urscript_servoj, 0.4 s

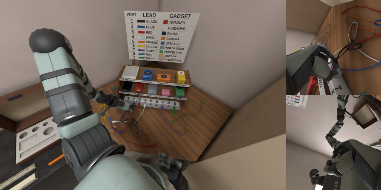R joints -6 28 130 111 23 -64 29, 230 7 1012, 13 1 99, -20 98 1, 14, tips 15 21 91, 14 58 92, 6 36 62, -9 34 55. L joints 156 44 -53 133 -38 -7 -131, 314 364 890, 29 15 -94, -48 88 -1, 5, tips 15 -26 91, 16 -51 92, 5 -38 52, -8 -36 47. Torso joints 734. Base. Head 40 49. Camera 110 51 1464, 50 42 -76, 64 -77 0
servoj([-0.0997, 0.4963, 2.2656, 1.9419, 0.3968, -1.1172, 0.5109]) # right
rq_move(212) # right
set_thumb([0.015, 0.021, 0.091]) # right
set_index([0.014, 0.058, 0.092]) # right
set_middle([0.006, 0.036, 0.062]) # right
set_ring([-0.009, 0.034, 0.055]) # right
servoj([2.7168, 0.7740, -0.9321, 2.3160, -0.6614, -0.1240, -2.2818]) # left
rq_move(239) # left
set_thumb([0.015, -0.026, 0.091]) # left
set_index([0.016, -0.051, 0.092]) # left
set_middle([0.005, -0.038, 0.052]) # left
set_ring([-0.008, -0.036, 0.047]) # left
set_torso([0.734])
set_base([0.000, 0.000, 0.0000])
set_head([0.6992, 0.8621])

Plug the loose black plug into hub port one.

servoj([-0.1018, 0.4984, 2.2671, 1.9470, 0.3963, -1.1163, 0.5119]) # right
rq_move(211) # right
set_thumb([0.015, 0.020, 0.091]) # right
set_index([0.014, 0.057, 0.092]) # right
set_middle([0.006, 0.037, 0.062]) # right
set_ring([-0.009, 0.034, 0.054]) # right
servoj([2.6147, 0.9044, -0.8323, 2.2290, -0.6956, 0.0293, -2.3373]) # left
rq_move(255) # left
set_thumb([0.017, -0.037, 0.086]) # left
set_index([0.017, -0.040, 0.086]) # left
set_torso([0.733])
set_head([0.6974, 0.8621])
